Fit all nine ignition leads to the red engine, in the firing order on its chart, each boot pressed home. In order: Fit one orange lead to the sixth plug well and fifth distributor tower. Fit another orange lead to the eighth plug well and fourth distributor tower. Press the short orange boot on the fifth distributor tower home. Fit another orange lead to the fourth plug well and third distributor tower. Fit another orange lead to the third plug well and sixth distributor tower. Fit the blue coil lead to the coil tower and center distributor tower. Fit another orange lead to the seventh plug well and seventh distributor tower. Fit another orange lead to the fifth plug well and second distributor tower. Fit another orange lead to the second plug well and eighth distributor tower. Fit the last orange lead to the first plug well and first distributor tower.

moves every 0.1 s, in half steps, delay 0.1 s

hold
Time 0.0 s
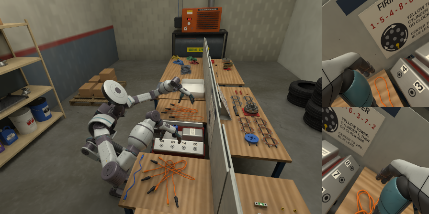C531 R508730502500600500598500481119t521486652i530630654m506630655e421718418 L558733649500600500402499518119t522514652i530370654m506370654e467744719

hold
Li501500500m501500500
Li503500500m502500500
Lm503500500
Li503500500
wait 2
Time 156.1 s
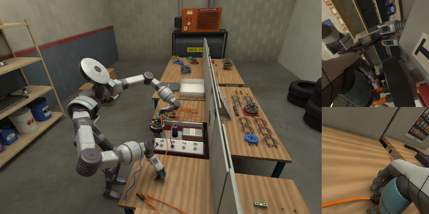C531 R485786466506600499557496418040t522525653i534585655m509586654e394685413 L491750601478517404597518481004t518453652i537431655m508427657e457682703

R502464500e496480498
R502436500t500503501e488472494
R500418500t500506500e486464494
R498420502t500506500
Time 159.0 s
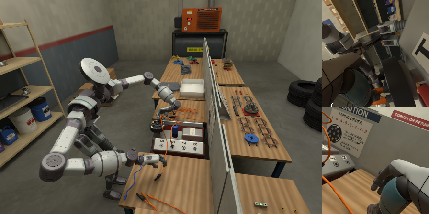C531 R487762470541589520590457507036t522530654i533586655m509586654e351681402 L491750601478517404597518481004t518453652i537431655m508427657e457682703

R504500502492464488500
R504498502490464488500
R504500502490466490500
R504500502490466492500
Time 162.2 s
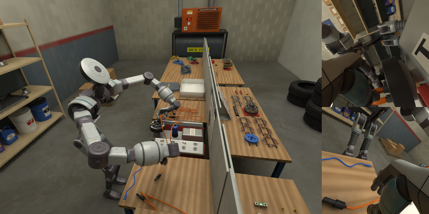C531 R492758476503599511432494573036t522530654i533586655m509586654e412678423 L491750601478517404597518481004t518453652i537431655m508427657e457682703

R508504510482470513500
R508520510482470513500
R506540508484474513500
R504558508490484510500e541516535
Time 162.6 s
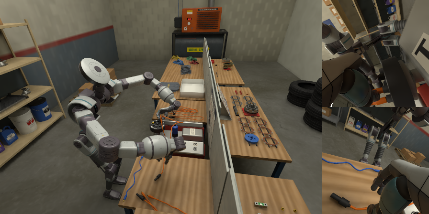C531 R492761477493600497418496557036t522530654i533586655m509586654e424678432 L491750601478517404597518481004t518453652i537431655m508427657e457682703

R502562504
R500542500498498500500
hold
hold
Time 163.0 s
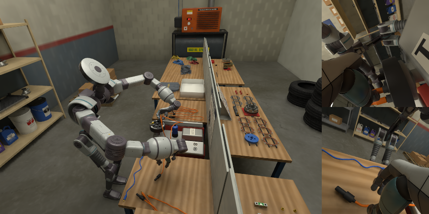C531 R492771477490599494416495553036t522530654i533586655m509586654e427681434 L491750601478517404597518481004t518453652i537430655m508426657e457682703

hold
R487520478500508500500
R473538455500516500500
R466548445500520500500
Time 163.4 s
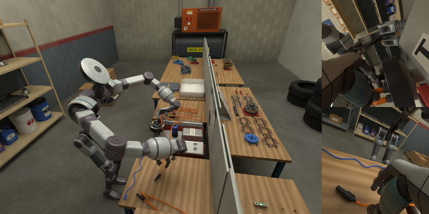C531 R491773474490599494417496556036t522530654i533586655m509586654e423683431 L491750601478517404597518481004t518453652i537430655m508426657e457682703

R472542451500516500500
R481536469500510500500
R490528486500506500500
R498522494
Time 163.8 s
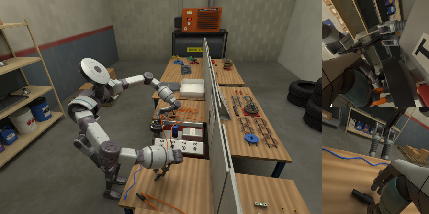C531 R485781466490599495423496564036t522530654i533586655m509586654e418686427 L491750601478517404597518481004t518453652i537431655m508427657e457682703

R498522496
R498524498
R500522498
R502514498
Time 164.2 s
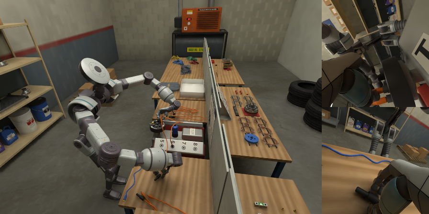C531 R485785465490599495424496565035t522531653i533586655m509586654e418688428 L491750601478517404597518481004t518453652i537431655m508427657e457682703

R500514500
Rt499499500
hold
Rt499499500
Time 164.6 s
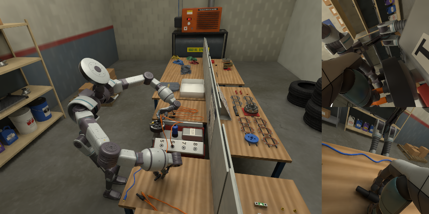C531 R485786465491599494424497565035t522531653i533586655m509585654e418688427 L491750601478517404597518481004t518453652i537431655m508427657e457682703

R500510500
R500506500t499500500i500498500m500499500
Rt499504500i500494500m500496500
hold
R502506500i500494500m500496500
Rt500505500i500494500m500496500
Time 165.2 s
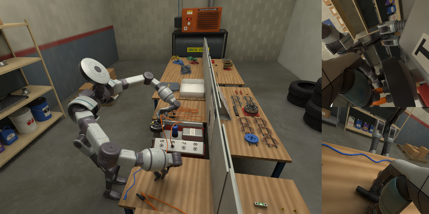C531 R485786465491599494424497565029t522532653i533580655m509581654e418688427 L491750601478517404597518481004t518453652i537431655m508427657e457682703

Rt500505500i500494500m500496500
Rt500505500i500494500m500496501
Rt500506500i500494500m500496501
Rt500507500i500494500m500495500
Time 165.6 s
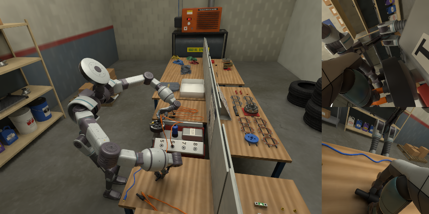C531 R485785465491599494424496565020t522535654i533573655m509577655e418688427 L491750601478517404597518481004t518453652i537431655m508427657e457682703

R500506500t500502500i500499500m500494500
Ri500499499m500494500
Rt500506499i500496499m500499500
Rt501519495i499489497m500495497
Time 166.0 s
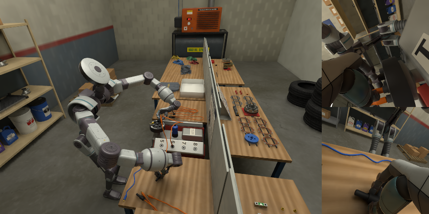C531 R485785465490599495424496565018t522534654i534572655m509572655e418688427 L491750601478517404597518481004t518453652i537431655m508427657e457682703

Rt502532489i497484494m499490494
Rt504540485i496480492m499485492
Rm499485492
hold
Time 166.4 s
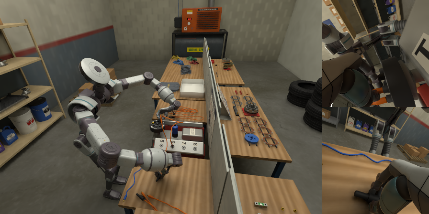C531 R485786465490599494424496565013t521538654i535571655m510572654e418688427 L491750601478517404597518481004t518453652i537431655m508427657e457682703

Rm498485493
Ri494480492m498484493
R500502500
R500482500e500486498
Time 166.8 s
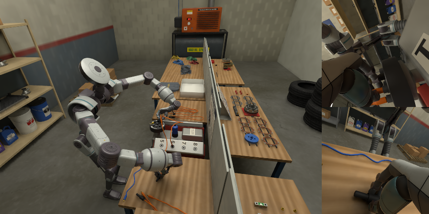C531 R485785465490599494424496565013t521538654i535571655m510572654e418688427 L491750601478517404597518481004t518453652i537431655m508426657e457682703

R500460500t504537486m498485493e494474494
R502442502502500500500t504533488i496482493m498486494
R502440502504500500500t503527491i497485494m498489495
R504438502508500498500i497485495
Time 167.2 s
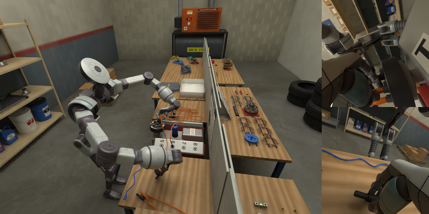C531 R485775465490599496424496565014t521538654i535571656m510572655e416683426 L491750601478517404597518481004t518453652i537431655m508427657e457682703

R506434502512502496500t503527492
R510418502522502493500
R512406504530502489500e467476477
R514400504534502487500t503529491i496484494e469476479
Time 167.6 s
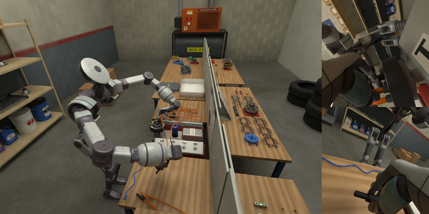C531 R487758467496599510424490565014t521537654i535571656m509572655e410678421 L491750601478517404597518481004t518453652i537431655m508427657e457682703

R514398504536502487500t503532489i496482493m499487494
R516400507538502487500t504534487i495481492m499485493
R516404507536502487500t504536487i495480493
R518406509536506487500
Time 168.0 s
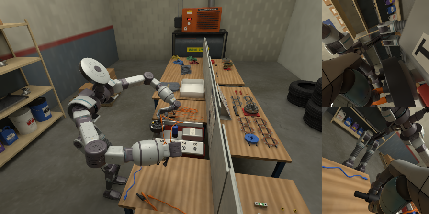C531 R489739469505594533424482562013t521538654i534571656m510572655e405675418 L491750601478517404597518481004t518453652i537431655m508427657e457682703

R518410511534512487500i496480492m498485493e472492485
R520420513534518487500i496479492m498484493e472494485
R520426515532520487500
R520430515532522489500
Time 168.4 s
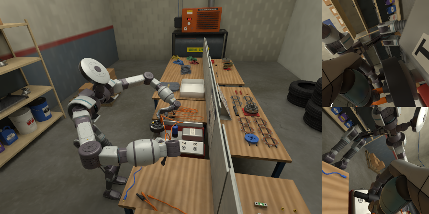C531 R494718473519581555429473565013t521538654i536570656m510572655e398674415 L491750601478517404597518481004t518453652i537431655m508427657e457682703

R520432515530522489500
R521432517530522487500
R521432517530522487500
R521432519530524487500
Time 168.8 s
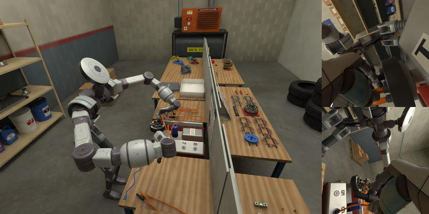C531 R499702477535566566437464569013t521538654i536570656m510572655e392675412 L491750601478517404597518481004t518453652i537431655m508427657e457682703

R525432519530526487500e470502487
R537438525524528487500
R551442532516532487500
R565448538508536486500
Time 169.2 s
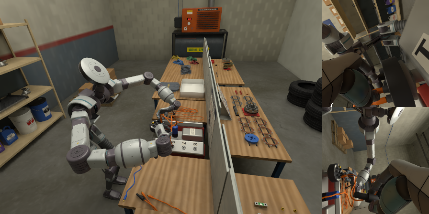C531 R507687482554551567448458574013t521538654i536570656m510572655e387675410 L491750601478517404597518481004t518453652i537431655m508427657e457682703

R573456540502536486500
R575458541500538486500
R575460541500538488500
R565468536500532490500
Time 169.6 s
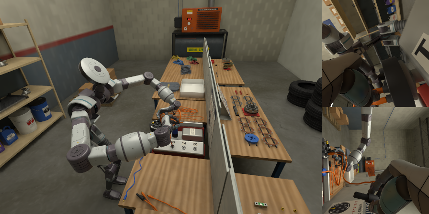C531 R523678489574545550466461585013t520538654i536570656m510572655e389673410 L491750601478517404597518481004t518453652i537431655m508427657e457682703

R551476528498526492500
R530488515500516494500
R512496506500506496500
hold
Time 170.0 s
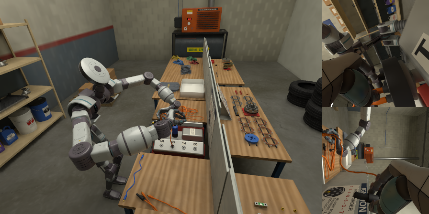C531 R530674493581542541475463589013t520538654i536570656m510572655e391672411 L491750601478517404597518481004t518453652i537431655m508427657e457682703

R502502500
hold
hold
R516522509504510500500e502504500
R529544517510520500500e502514500
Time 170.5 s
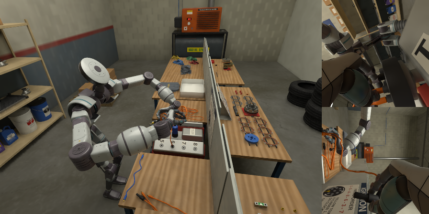C531 R531675493582542539477462589013t520538654i536570656m510572655e391672411 L491750601478517404597518481004t518453652i537431655m508427657e457682703

R539562523512528500500e506530502
R545564526514534500500
R547570528514536500500
R547572528514536500500
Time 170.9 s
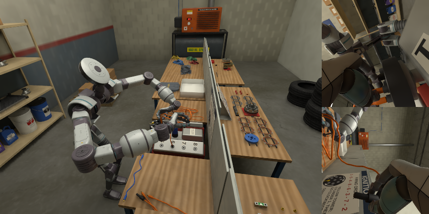C531 R540689498589540524497453588013t520538654i536570656m510572655e393679412 L491750601478517404597518481004t518453652i537431655m508427657e457682703

R549572528516536499500
R549570530516536499500t504535487i494481492
R549572528514536500500
R549570530514536500500
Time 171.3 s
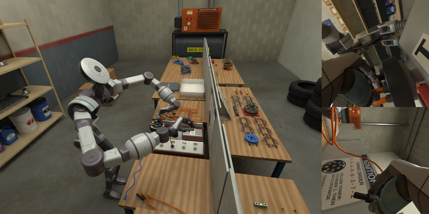C531 R550703503592539505519444581013t520538654i536570656m510572655e401694418 L491750601478517404597518481004t518453652i537431655m508427657e457682703

R549572530514536500500
R549574530514536498500
R545576526514532498500e538602561
R539588523512528498500
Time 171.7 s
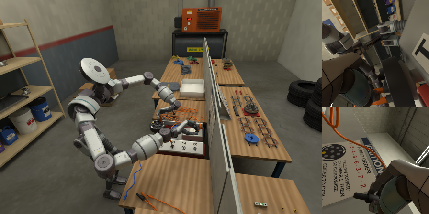C531 R560718508591540487538437568013t520538654i536570656m510572655e409714429 L491750601478517404597518481004t518453652i537431655m508427657e457682703

R526596515506520498500
R512608508502510500500e494590548
R504610500e481584539
R502608502e479584541
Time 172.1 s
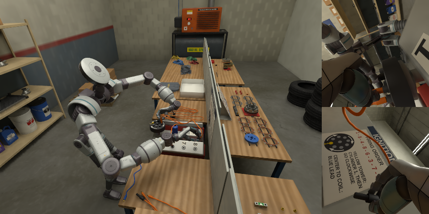C531 R563736509589540480543435563013t520538654i536570656m510572655e410729437 L491750601478517404597518482004t518453652i537430655m508427657e457682703

R502598508e480578545
R503580516e486566546
R505566522e493554544
R505556524500502500500e497544540
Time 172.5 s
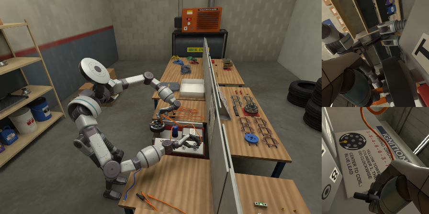C531 R564757512589540480543435563013t520538654i536570656m510572655e406747448 L491750601478517404597518482004t518453652i537431655m508427657e457682703

R505530516e499524524
R502512508
hold
hold
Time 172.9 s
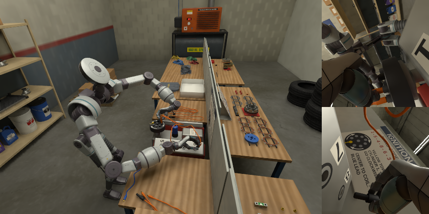C531 R564761514589540479544435562013t520538654i536570656m510572655e406750451 L491750601478517404597518482004t518453652i537431655m508427657e457682703

hold
hold
hold
hold
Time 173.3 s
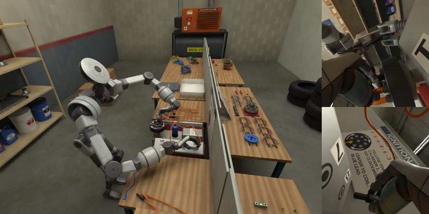C531 R564761514589540479544435562013t520538654i536570656m510572655e406750451 L491750601478517404597518482004t518453652i537431655m508427657e457682703

hold
hold
hold
hold
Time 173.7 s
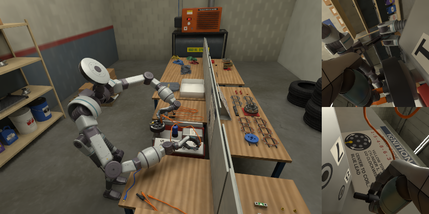C531 R564761514589540479544435562013t520538654i536570656m510572655e406750451 L491750601478517404597518482004t518453652i537431655m508427657e457682703

hold
R500514510502498500500
R499528518
R499532518
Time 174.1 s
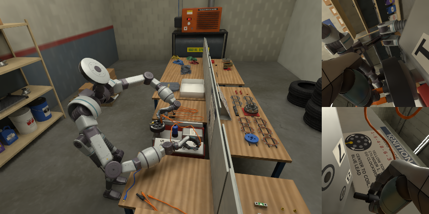C531 R564763516589540480543435562013t520538654i536570656m510572655e405753453 L491750601478517404597518482004t518453652i537431655m508427657e457682703

R504520510
R504514506
R504508506502500500500
R504504502
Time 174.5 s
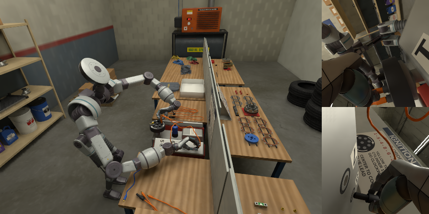C531 R564766518590540480543434562013t520538654i536570656m510572655e405756456 L491750601478517404597518481004t518453652i537431655m508427657e457682703

R506504502
R510504500
R510504500
R506506502
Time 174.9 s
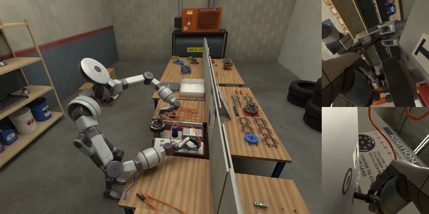C531 R566767518589540481543434562013t520538654i536570656m510572655e406757458 L491750601478517404597518482004t518453652i537431655m508427657e457682703

R502508506
R500510506
R500510504
hold
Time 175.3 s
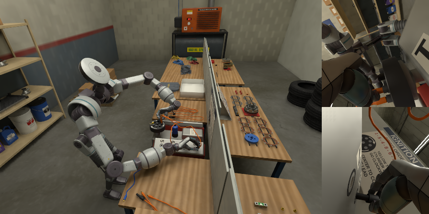C531 R566768519590540481543434562013t519538654i535569656m510572656e405758459 L491750601478517404597518482004t518453652i537431655m508427657e457682703

R502506502
hold
hold
hold
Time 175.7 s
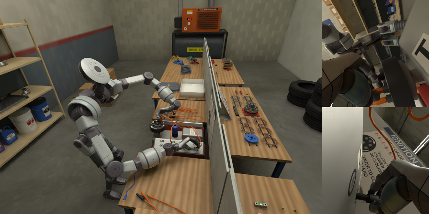C531 R566768519590540481543434562013t519538654i535569656m510572656e405758460 L491750601478517404597518482004t518453652i537431655m508427657e457682703

R496506502500500502500t505532490i495483494m498485493
R492504502502498504500t505530490i495484494m498486493
R488504504502498504500t505529491
R488504506502498504500i496484494m498487494
R486504506502496504500t505528492
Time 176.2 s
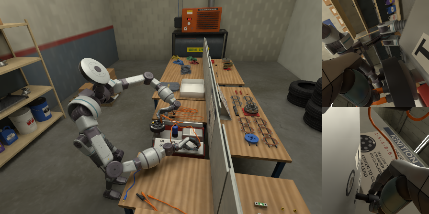C531 R564768519589541481544434562014t519537654i534570656m510572655e405756457 L491750601478517404597518481004t518453652i537431655m508427657e457682703

R486504506502496506500
R486504506502496506500t505527492m499488495
R488506506502496506500
R488506504504496506500
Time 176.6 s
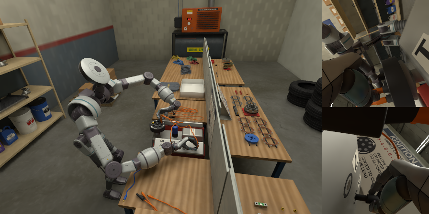C531 R562768520588544483544435562013t519537655i534570656m509571655e405753453 L491750601478517404597518482004t518453652i537431655m508427657e457682703

R492506504
R496508506502498506500
R500508506502496506500
R502508504504496506500
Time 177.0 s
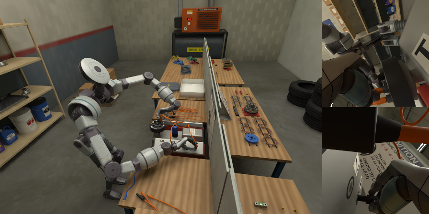C531 R560768521587547485545435562012t519537655i534569656m509571654e405751451 L491750601478517404597518482004t518453652i537431655m508427657e457682703

R502512506504496506500
Rt504526492i497486495m500490496
hold
hold
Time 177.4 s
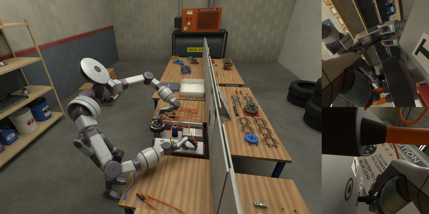C531 R560769521586549488545435561012t519537655i534569656m509571654e405750450 L491750601478517404597518482004t518453652i537431655m508427657e457682703

hold
hold
R500506500
R500500498i497487495
R502498498t504519495i498493497m500495498
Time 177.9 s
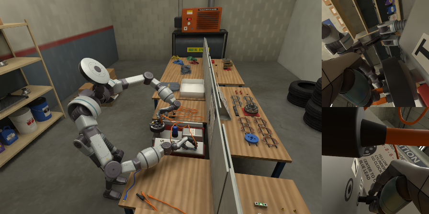C531 R560769521586549488545435561012t519537655i535568656m509571654e406749450 L491750601478517404597518482004t518453652i537431655m508427657e457682703

Rt503506497i500505498m500504499
Rt502497499i499512499m500511500
Rt502496499i500515500m500511500
Rt502495500i499511500
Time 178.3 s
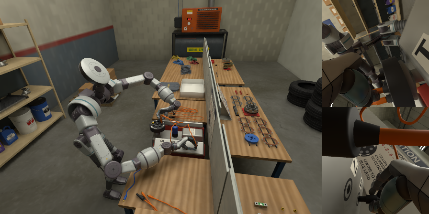C531 R560768521586550488546436561020t521537653i534576655m509578654e406749449 L491750601478517404597518482004t518453652i537431655m508427657e457682703

Rt501497500i499504500m500503500
Rt500499500
R500502500498500500500i500499500m500499500
R502502500492496502500
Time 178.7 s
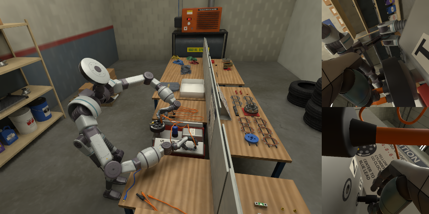C531 R560768521586550488546436561030t522533653i533583655m509583654e406748449 L491750601478517404597518482004t518453652i537431655m508427657e457682703

R502504500486492502500e515464478
R504504498482488501500
R502506498478486503500
R502502496480486503500
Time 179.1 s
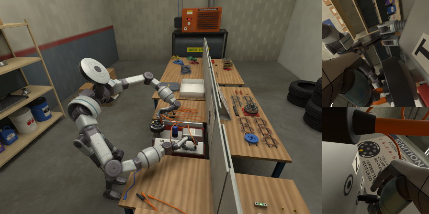C531 R560769521587549488542443571029t522533653i534583655m509582654e409740444 L491750601478517404597518482004t518453652i537431655m508427657e457682703

R502502498486490504500
R502504498492494502500
hold
hold
